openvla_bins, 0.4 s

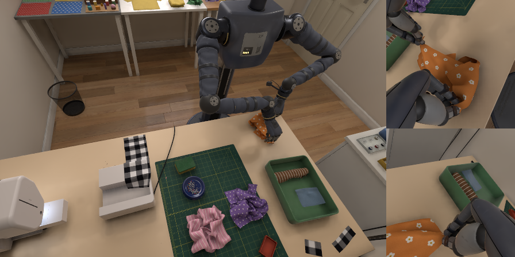R 428 50 1065, -8 59 81, 61 67 -43, 0, tips 14 36 125, 17 49 125, 4 49 125, -12 47 122, -28 49 109. L 463 -92 1198, -14 36 92, 28 -88 38, 0, tips 15 -38 125, 22 -52 126, 4 -52 126, -13 -47 122, -28 -49 109. Base. Camera 1677, 8 -58 -81

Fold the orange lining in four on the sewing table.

131 126 123 130 125 123 0 128 128 128 128 128 128 128 128 128 128 128 128 128 128 128 128 128 128 128 128 128 0 128 128 128 128 128 128 128 128 128 128 128 128 128 128 128 128 128 128
